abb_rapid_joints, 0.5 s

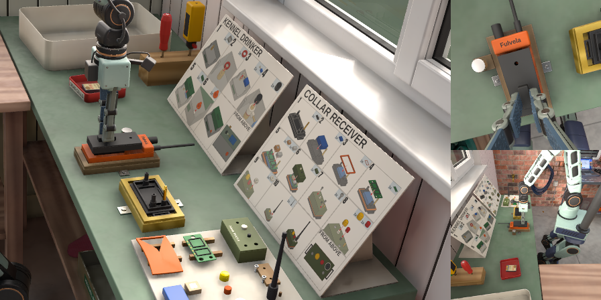R joints -9 15 14 132 -6 34 8, 353 128 905, 0 0 -100, 33 -94 0, 16. Torso joints 341. Base. Camera 415 -1330 1697, 12 87 -49, 99 -7 13
MoveAbsJ [-8.6,14.8,14.1,131.6,-6.3,34.1,7.9], vmax, fine, tool0;
g_MoveTo 15.8;
Set_torso [340.9];
Set_base [0.0,0.0,0.0];

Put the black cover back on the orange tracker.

MoveAbsJ [-9.0,16.0,13.8,131.7,-6.9,32.7,8.6], vmax, fine, tool0;
g_MoveTo 8.5;
